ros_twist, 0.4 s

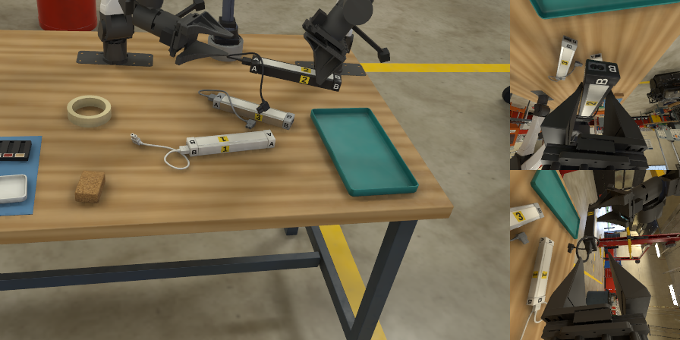R 343 -42 207, 48 86 -16, 3 17 99, 44. L 414 165 177, 5 -49 -87, 98 -16 14, 41. Camera 1529 -187 815, -77 16 -62, 12 99 12

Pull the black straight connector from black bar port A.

right_twist: {linear: {x: 0.032, y: -0.006, z: -0.044}, angular: {x: 0.18, y: -0.07, z: 0.11}}
right_gripper: {position: 0.044}
left_twist: {linear: {x: -0.001, y: 0.000, z: -0.001}, angular: {x: 0.00, y: 0.00, z: -0.01}}
left_gripper: {position: 0.031}
